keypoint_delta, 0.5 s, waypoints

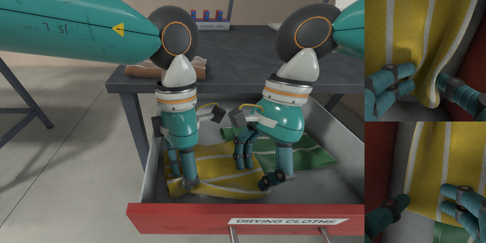R 141 275 157, -10 95 -30, -27 26 93, 36, tips 0 -27 146, 12 26 147, -12 26 147. L 3 279 151, 7 96 -27, 28 -28 -92, 23, tips 0 20 144, 12 -20 146, -12 -20 146. Base. Head 0 42. Camera 1041, 0 67 74, 100 0 0

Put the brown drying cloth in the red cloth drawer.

R503469499499505511498499512t500500500i500500500m500501500 L499467499502503502496503523t500507502i500494501m500494502 B500500500 E500499
